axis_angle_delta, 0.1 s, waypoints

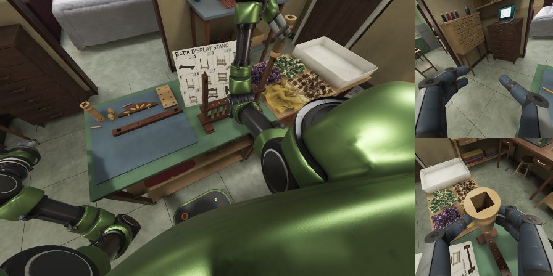R 512 -548 407, -33 -70 -63, -91 41 2, 34, tips 0 -26 145, 12 25 146, -12 26 147. L 541 484 257, 72 64 -28, 55 -77 -32, 55, tips 0 37 145, 12 -36 147, -12 -35 146. Base. Head -26 61. Camera 93 -29 673, 43 -21 -88, -43 -90 0

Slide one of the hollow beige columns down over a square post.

right position: 0.0 0.0 -0.6; rotation: -0.81 -0.32 0.49 0.6; gripper: 2.0; thumb: 0.0 2.0 -0.7; index: 0.0 -1.7 -0.5; middle: 0.0 -1.8 -0.6
left position: 0.0 0.1 0.0; rotation: 0.61 0.00 -0.80 0.5; gripper: 5.5; thumb: 0.0 0.1 0.0; index: 0.0 0.0 0.0; middle: 0.0 0.0 0.0
base: 0.0 -0.1 0.0
head: 0.1 0.0
